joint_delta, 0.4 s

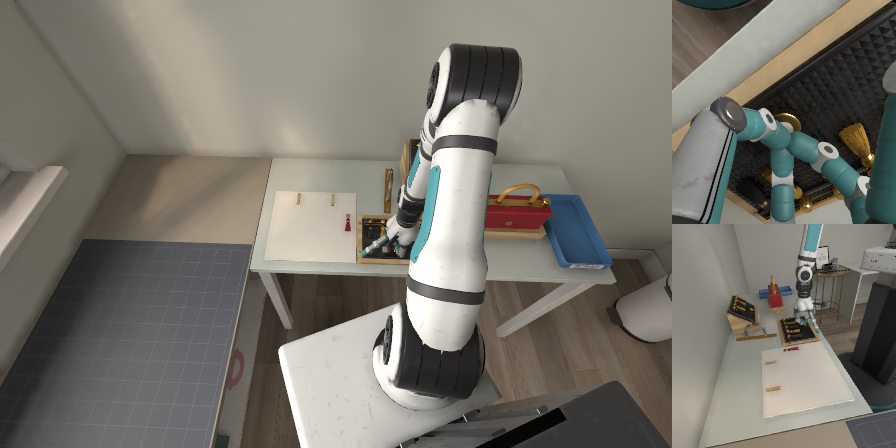R joints 29 46 122 0 13 -7, 416 -198 39, 0 0 -100, 93 -38 0, 0, tips 0 -6 133, 111 -36 131, 6 7 134, -7 7 135, -113 -36 129. Torso joints 750. Camera 9 161 924, 52 -19 -83, -34 -94 0

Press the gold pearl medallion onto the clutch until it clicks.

R499522491499487501499t500503499i497501502m496498497r504497496l506502505
